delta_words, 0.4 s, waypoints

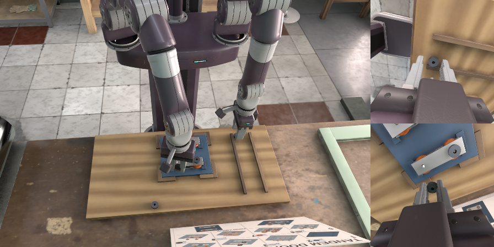R 1 808 463, 0 100 -1, 98 0 -19, 21. L 216 851 634, 0 100 1, 11 1 -99, 36. Base. Camera 899, 2 79 62, 100 -3 0

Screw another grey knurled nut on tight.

R left 6 down 16 away 36 tipaway 1 ccw 15 close 21 L right 0 B500500500
